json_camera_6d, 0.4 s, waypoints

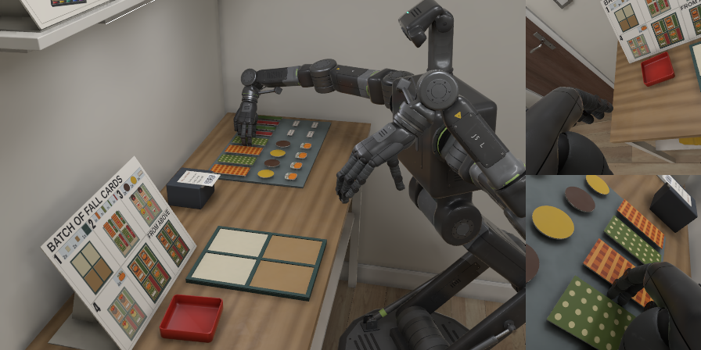R -46 -131 2182, 2 89 46, -26 45 -85, 64, tips 15 6 124, 24 85 125, 6 87 125, -10 40 66, -21 39 60. L 207 25 1131, 3 88 47, 98 -11 15, 96, tips 15 12 123, 21 -106 124, 4 -106 125, -13 -107 122, -28 -104 102. Base. Camera 1725, -3 -88 -47
{"right": {"position": [-0.046, -0.131, 2.182], "rotation": [0.964, 0.102, -0.246, -0.265, 0.452, -0.852], "gripper": 0.064, "thumb": [0.015, 0.006, 0.124], "index": [0.024, 0.085, 0.125], "middle": [0.006, 0.087, 0.125], "ring": [-0.010, 0.040, 0.066], "little": [-0.021, 0.039, 0.060]}, "left": {"position": [0.207, 0.025, 1.131], "rotation": [-0.181, -0.457, 0.871, 0.983, -0.109, 0.147], "gripper": 0.096, "thumb": [0.015, 0.012, 0.123], "index": [0.021, -0.106, 0.124], "middle": [0.004, -0.106, 0.125], "ring": [-0.013, -0.107, 0.122], "little": [-0.028, -0.104, 0.102]}, "base": [0.000, 0.000, 0.000]}

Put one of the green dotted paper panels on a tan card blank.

{"right": {"position": [-0.046, -0.131, 2.182], "rotation": [0.964, 0.099, -0.247, -0.265, 0.452, -0.852], "gripper": 0.040, "thumb": [0.016, 0.017, 0.124], "index": [0.023, 0.077, 0.126], "middle": [0.006, 0.079, 0.124], "ring": [-0.010, 0.040, 0.064], "little": [-0.021, 0.039, 0.059]}, "left": {"position": [0.207, 0.025, 1.132], "rotation": [-0.181, -0.457, 0.871, 0.983, -0.109, 0.147], "gripper": 0.096, "thumb": [0.015, 0.012, 0.123], "index": [0.021, -0.106, 0.124], "middle": [0.004, -0.106, 0.125], "ring": [-0.013, -0.107, 0.122], "little": [-0.028, -0.104, 0.102]}, "base": [0.000, 0.000, 0.000]}
